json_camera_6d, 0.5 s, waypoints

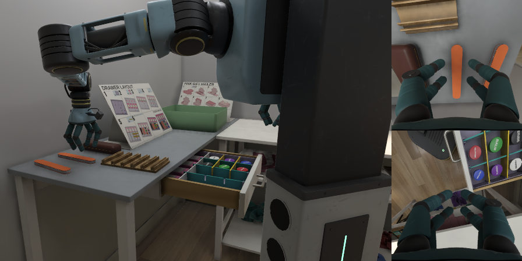R 298 -33 953, -2 98 21, -78 -14 61, 13, tips 18 -15 131, 19 15 131, -19 15 131, -19 -15 131. L -396 51 874, -2 98 21, -41 18 -89, 40, tips 19 28 131, 19 -28 131, -19 -28 131, -19 28 131. Base. Camera 384, 2 -98 -21
{"right": {"position": [0.298, -0.033, 0.953], "rotation": [-0.626, 0.153, -0.764, -0.780, -0.143, 0.610], "gripper": 0.013, "thumb": [0.018, -0.015, 0.131], "index": [0.019, 0.015, 0.131], "middle": [-0.019, 0.015, 0.131], "ring": [-0.019, -0.015, 0.131]}, "left": {"position": [-0.396, 0.051, 0.874], "rotation": [0.911, 0.105, -0.399, -0.412, 0.182, -0.893], "gripper": 0.040, "thumb": [0.019, 0.028, 0.131], "index": [0.019, -0.028, 0.131], "middle": [-0.019, -0.028, 0.131], "ring": [-0.019, 0.028, 0.131]}, "base": [0.000, 0.000, 0.000]}

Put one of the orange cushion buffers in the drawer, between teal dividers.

{"right": {"position": [0.298, -0.033, 0.953], "rotation": [-0.626, 0.153, -0.765, -0.779, -0.143, 0.610], "gripper": 0.014, "thumb": [0.018, -0.015, 0.131], "index": [0.019, 0.015, 0.131], "middle": [-0.019, 0.015, 0.131], "ring": [-0.019, -0.015, 0.131]}, "left": {"position": [-0.393, 0.096, 0.882], "rotation": [0.911, 0.105, -0.399, -0.412, 0.183, -0.893], "gripper": 0.030, "thumb": [0.019, 0.022, 0.132], "index": [0.019, -0.023, 0.131], "middle": [-0.019, -0.022, 0.131], "ring": [-0.019, 0.022, 0.131]}, "base": [0.000, 0.000, 0.000]}
